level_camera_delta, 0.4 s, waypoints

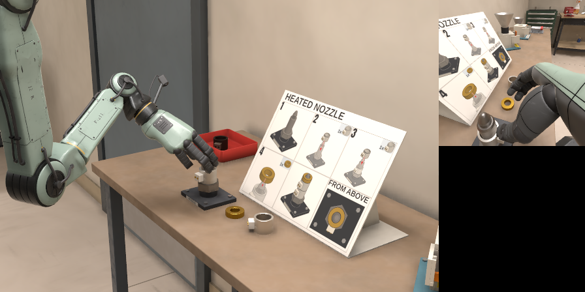R -50 580 1491, 49 81 32, 55 0 -84, 64, tips 20 14 149, 31 97 150, 8 97 150, -13 50 75. Camera 1561, 0 34 94, 100 1 0

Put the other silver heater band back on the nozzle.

R525513407501515499501t500500500i500501500m500501500r500499504
